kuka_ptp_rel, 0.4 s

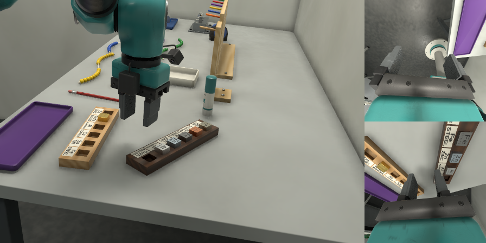R joints -21 62 68 -21 60 32, 751 -8 71, 0 0 -100, 3 -100 0, 40. L joints 3 31 90 -23 60 8, 644 391 202, 0 0 -100, 0 -100 0, 94. Camera 218 -356 384, 80 39 -45, 47 -88 8

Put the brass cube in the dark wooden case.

R: PTP_REL {A1 -4.14, A2 7.94, A3 -13.92, A4 1.99, A5 6.81, A6 -14.07}
